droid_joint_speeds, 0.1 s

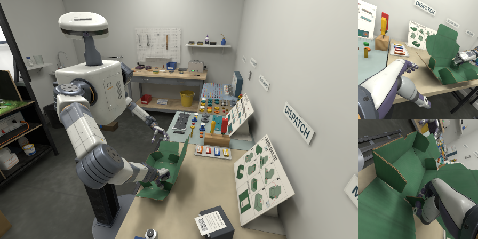R joints 71 42 -133 106 -20 -17 54, 403 -121 43, 38 -1 -93, 1 100 -1, 0, tips 17 36 105, 19 50 107, 6 46 61, -10 44 55, -22 42 51. L joints -39 36 -1 91 -36 44 110, 270 257 56, 12 -85 -51, -98 -1 -21, 96, tips 15 11 123, 21 -104 125, 4 -105 125, -13 -105 122, -28 -103 102. Torso joints 882. Base. Camera 592 -765 812, -15 87 -47, 98 17 1

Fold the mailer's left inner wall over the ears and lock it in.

[0.00, 0.01, 0.00, 0.01, -0.01, 0.00, 0.00, 1.00, 0.000, 0.000, 0.000, 0.000, 0.000, 0.000, 0.000, 0.000, 0.000, 0.000, 0.000, 0.000, 0.000, 0.000, 0.000, -0.16, -0.26, 0.00, 0.35, -0.12, -0.40, -0.26, 0.00, 0.000, 0.000, 0.000, 0.000, 0.000, 0.000, 0.000, 0.000, 0.000, 0.000, 0.000, 0.000, 0.000, 0.000, 0.000, 0.000, 0.000, 0.000, 0.00]
